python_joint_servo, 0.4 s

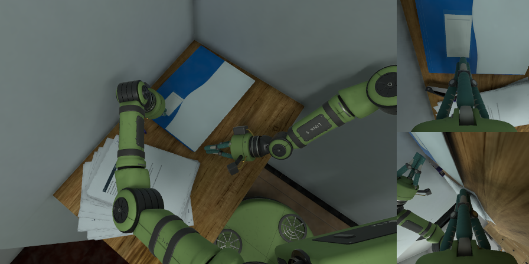R joints 81 -1 -137 91 -35 -29 -140, 417 190 786, 29 81 -50, -17 -47 -87, 2. L joints 43 39 -34 67 61 -81 -13, 576 312 792, 18 -23 -96, -39 -91 15, 2. Torso joints 715. Camera 190 265 1589, 34 -6 -94, -22 -98 -1
right.servo_j([1.413, -0.019, -2.386, 1.595, -0.605, -0.514, -2.436])
right.gripper.move(0.002)
left.servo_j([0.759, 0.676, -0.600, 1.174, 1.072, -1.419, -0.228])
left.gripper.move(0.002)
torso.move(0.715)

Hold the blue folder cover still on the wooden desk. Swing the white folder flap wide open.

right.servo_j([1.330, -0.038, -2.360, 1.454, -0.678, -0.449, -2.398])
right.gripper.move(0.000)
left.servo_j([0.727, 0.658, -0.607, 1.158, 1.058, -1.375, -0.232])
left.gripper.move(0.000)
